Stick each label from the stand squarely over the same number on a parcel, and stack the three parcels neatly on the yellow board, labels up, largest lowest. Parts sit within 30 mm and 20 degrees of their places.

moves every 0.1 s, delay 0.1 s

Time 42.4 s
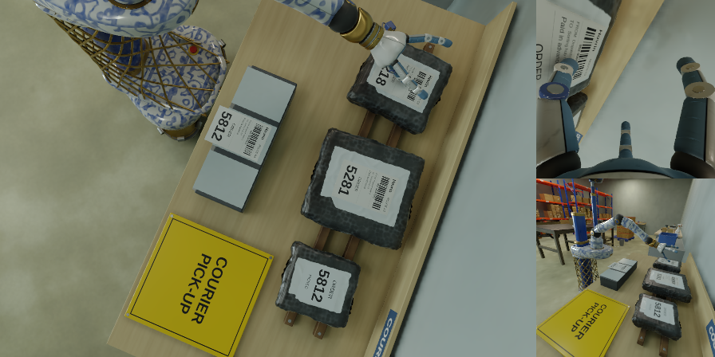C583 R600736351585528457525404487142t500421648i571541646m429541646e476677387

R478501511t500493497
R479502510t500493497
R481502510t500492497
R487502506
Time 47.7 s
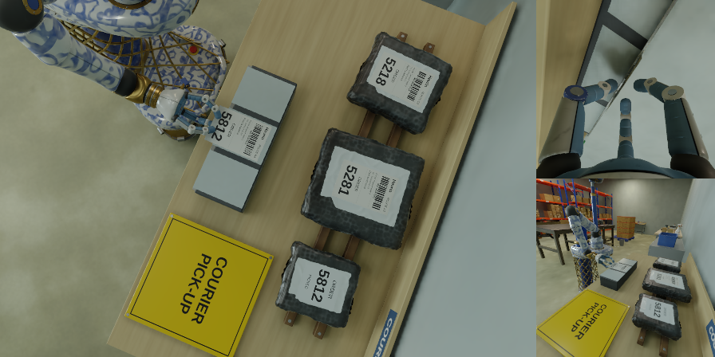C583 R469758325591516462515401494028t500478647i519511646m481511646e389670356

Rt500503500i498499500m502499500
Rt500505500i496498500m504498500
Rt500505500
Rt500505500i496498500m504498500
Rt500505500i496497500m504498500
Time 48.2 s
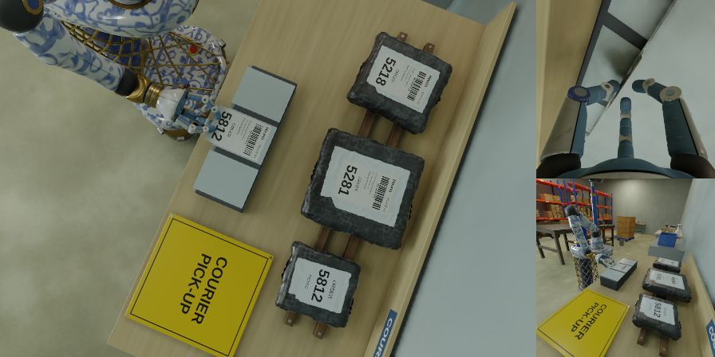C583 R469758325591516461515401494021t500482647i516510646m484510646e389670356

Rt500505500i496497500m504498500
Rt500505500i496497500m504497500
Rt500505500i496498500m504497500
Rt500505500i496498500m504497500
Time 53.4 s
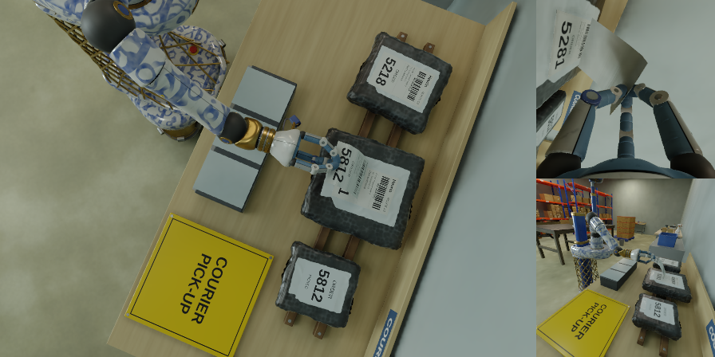C583 R543727293595500468500400500000t500495646i505505646m495505646e429678349

B506466500
B508459500
B509453500
B510446500
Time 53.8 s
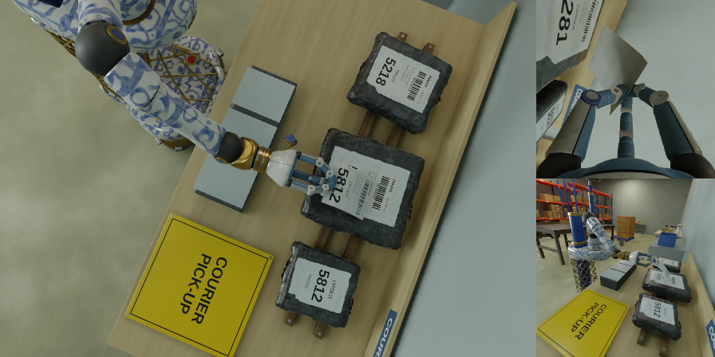C583 R540728279595500468500400500000t500495646i505505646m495505646e427679336

B510443500
B511441500
B511443500
B510445500
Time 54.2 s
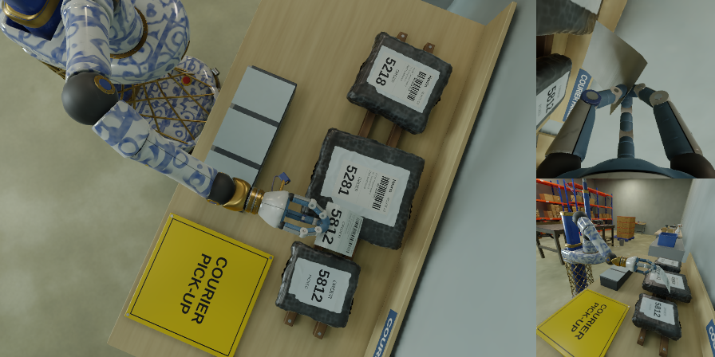C583 R535728255595500468500400500000t500495646i505505646m495505646e422679312

B509448500
B509454500
B508460500
B506469500
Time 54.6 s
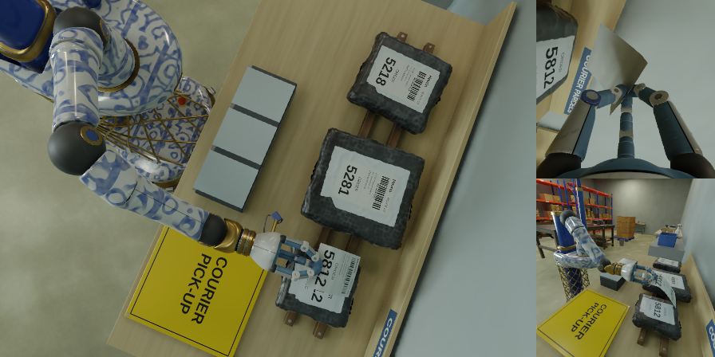C583 R531728232595500468500400500000t500495646i505505646m495505646e418679289

B504477500
B502487500
hold
hold
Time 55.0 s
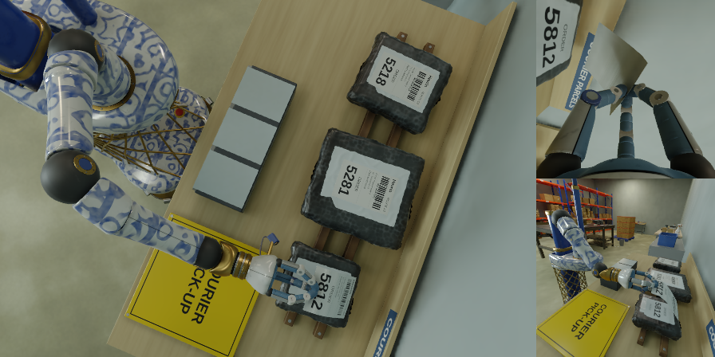C583 R529728221595500468500400500000t500495646i505505646m495505646e416679279

hold
hold
R499513500
R497525501
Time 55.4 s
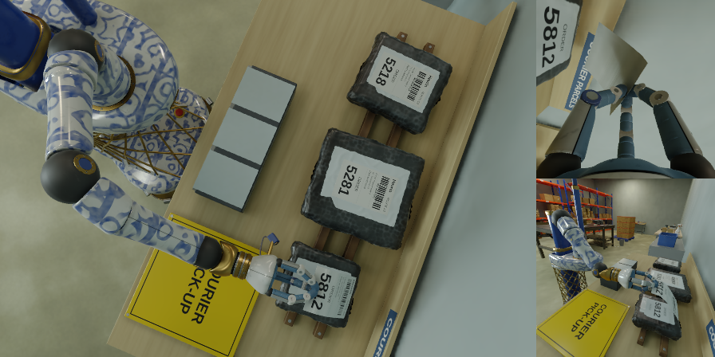C583 R529728222595500468500400500000t500495646i505505646m495505646e416679279

R496527501501500501500
R496522501501500503500
R495516502501500505500
R495510502502500507500
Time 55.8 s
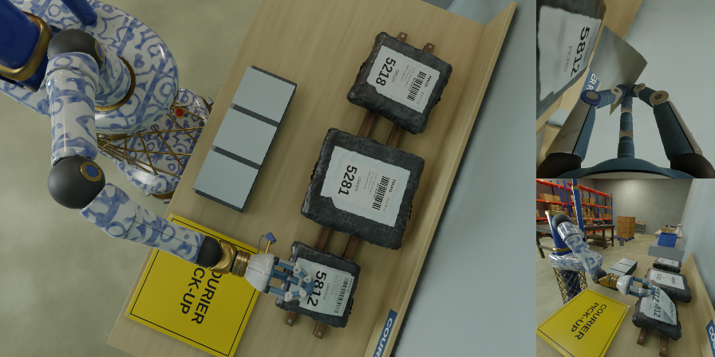C583 R528738222595502468502400499000t500495646i505505646m495505646e416684276

R495506502503500507500
R495505502503500507500
R495506501502500507500
R496506502502500507500
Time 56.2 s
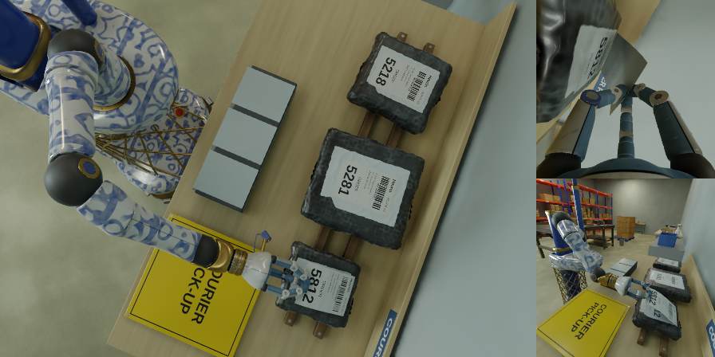C583 R526742223594513468512401496000t500495646i505505646m495505646e416680278

R497505501503500507500
R497504501503500507500
R497505501502500507500
R497505501502500507500
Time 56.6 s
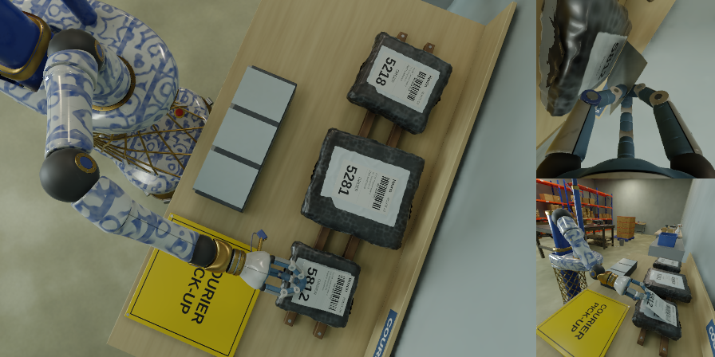C583 R524745223592523469522403492000t500495646i505505646m495505646e416677279

R498504501502500507500
R498504501502500507500t500529479i468480467m532480468
R499502501503500509500t500519486i477485478m523485479
R501500500505500512500t500499496i497497494m503497494
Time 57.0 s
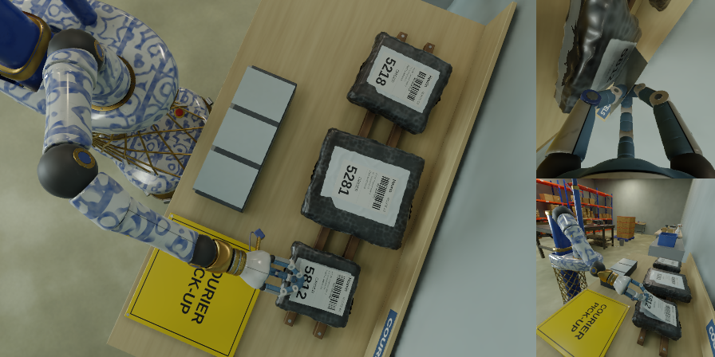C583 R523747224589534470532406490000t500495646i505504646m495505646e416675281

R503498499505500513500t500484500i513506500m487506500
R504497497504500513500t500482501i515507501m485507501
R504498497504501513500t500482502m487507503
R504500498504501513500t500488501i507504502
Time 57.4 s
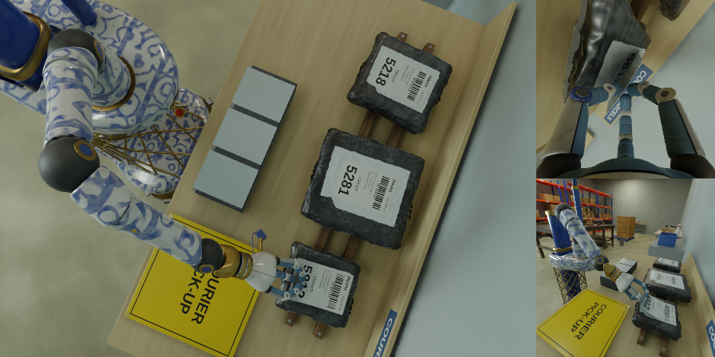C583 R524748224582551473548414484015t500483645i513507645m487507644e420671284

R504501498505500513500t500493501m497502501
R504501498505501513500t500493501i504503501m495503501
R505500498504501513500t500489500i509505500m491505500
R506498497504501512500t500483499i513508500m487508500
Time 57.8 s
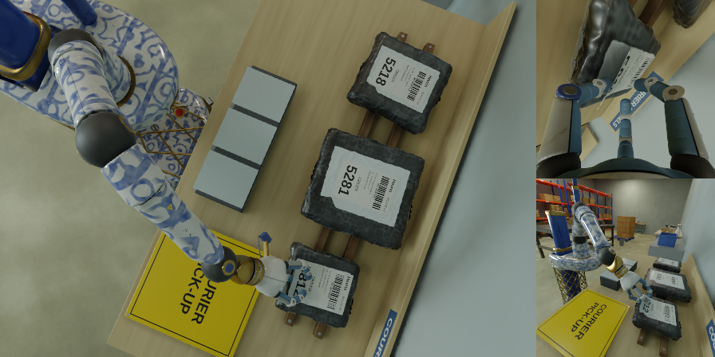C583 R525749223570567477564426479035t500470647i520511647m480511646e437668294

R508496496503501509500t500479498i516509500m485509500
R510495496502500507500t500476497i517510500m483510500
R511494496502500506500t500476496i517510500m483510500
R512493497502500505500t500475496i517510500m483510500
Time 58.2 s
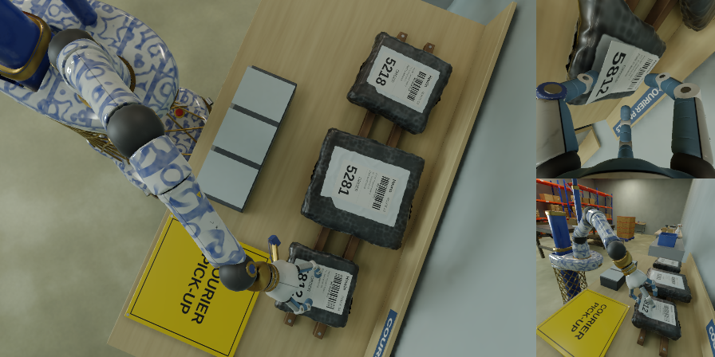C583 R528748222559578480574437475074t500448645i536521647m464521647e447674298

R511493497t500475496i517510500m483510500
R510492497t500476496i517509500m483509500
R509492496t500480497i516509500m484509500
R508493497t500497504i515509499m485509499
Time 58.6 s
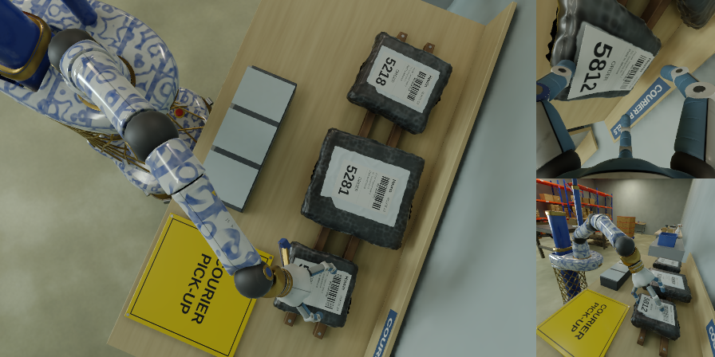C583 R533745220555581482577442474125t500418641i556532647m444532647e451681297

R506495498t500507506
R503496499t500508506
R499498500t500505503
R496499501t500502501
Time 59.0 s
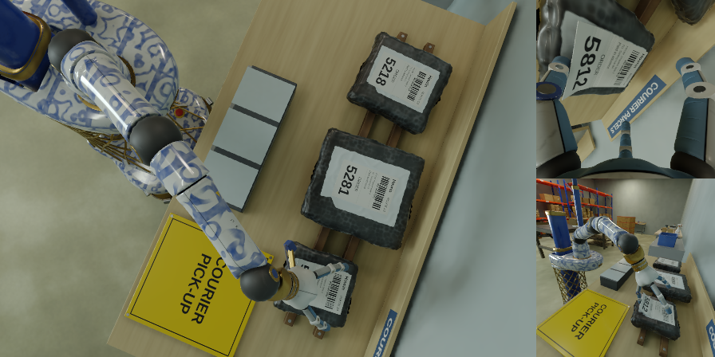C583 R535742220556581482577442474142t500416645i571541646m429541646e452684296

R494499502
R492499503
R492498503
R492497503
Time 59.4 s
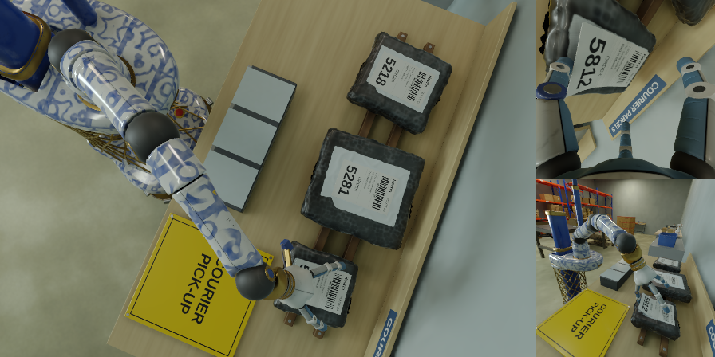C583 R533742220556581482577441474142t500418646i571541646m429541646e451680297

R495498502
hold
hold
R499492499498500495500
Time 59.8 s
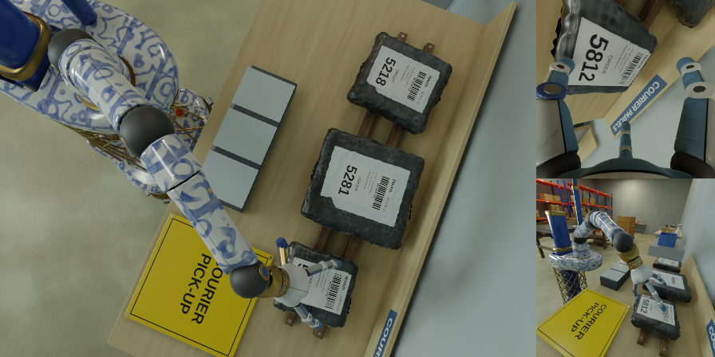C583 R531741221556581482577441474142t500418646i571541646m429541646e450677298

R499485499496499488500e481477500
R500482499495499485500e476477497
R506483498494499483500
R517489495494499482500
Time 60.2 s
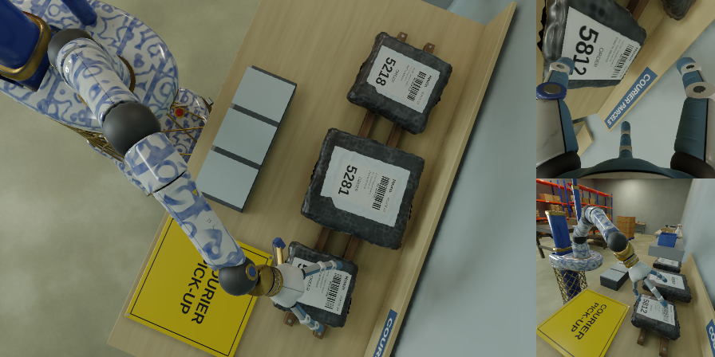C583 R531736220567571478568430478142t500418646i571541646m429541646e444670298

R525495492494499482500
R530498491495500482500
R530498491495500482500
R530500491494500483500
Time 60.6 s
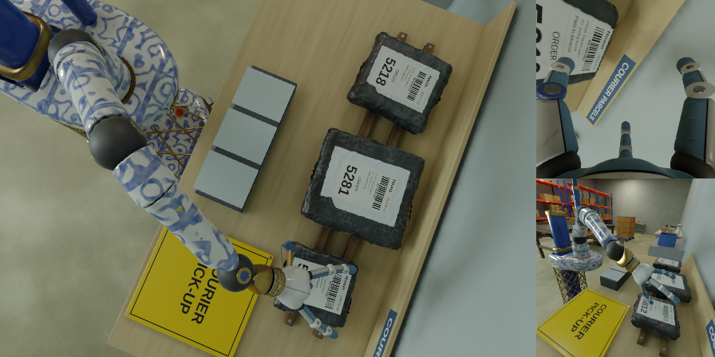C583 R542732218583549474547413485142t500418646i571541646m429541646e438674291

R528503490495500486500e499540479
R521509492497500491500e504535487
R513514495
R505514499
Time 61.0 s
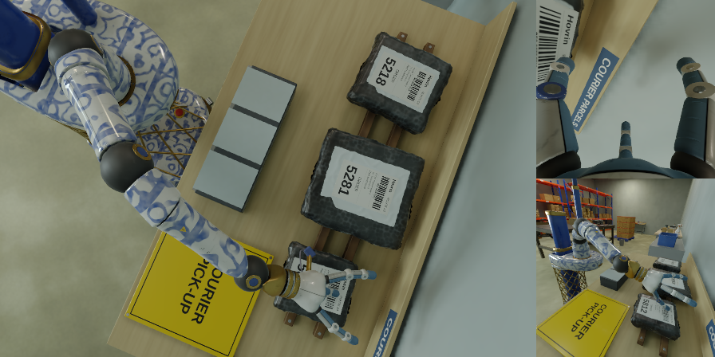C583 R553733214591531471529405491142t500418646i571541646m429541646e438688284

R499510501500500499500
R493505502
R489503503
R483502505
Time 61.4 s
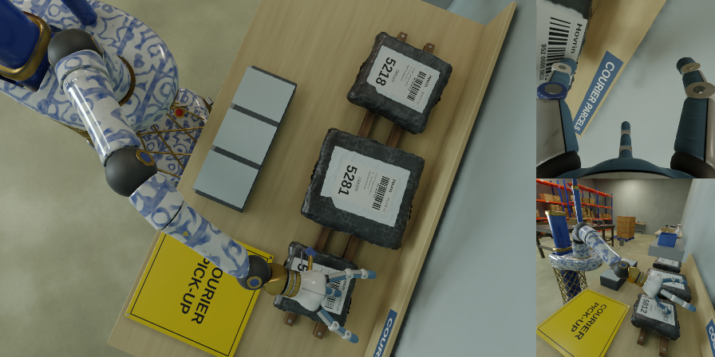C583 R553737214591529471528404491142t500420647i571541646m429541646e438691282

R477501507t500496499
R474501508t500495498e468487491
R473501509t500494498e469488492
R473501509t500493498e472487496
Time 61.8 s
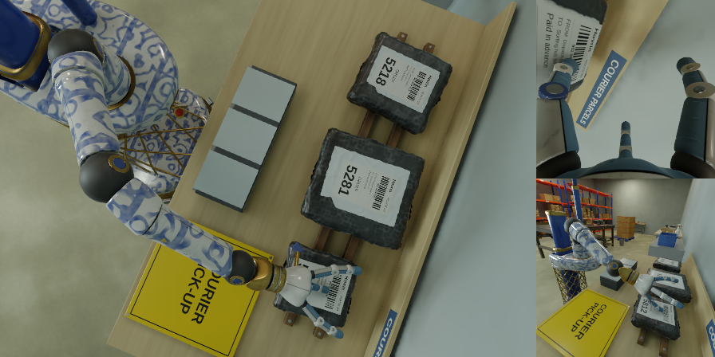C583 R543737217591529470527404491142t500422648i571541646m429541646e423685278

R474501510t500492498e475487498
R475502509t500492497
R478502507
R486502504t500491496
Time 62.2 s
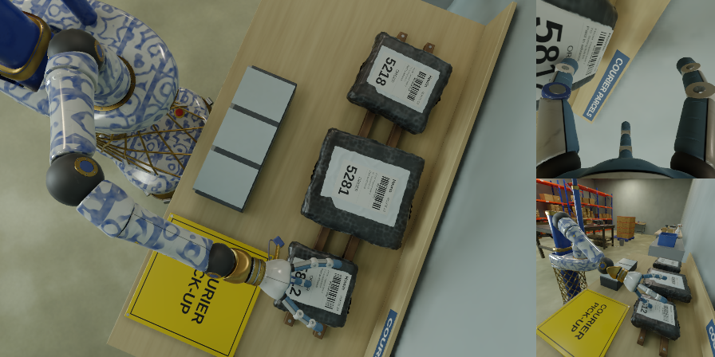C583 R533737220591528470527404491142t500421648i571541646m429541646e416681278

Rt500491496
Rt500490496
hold
R499500500
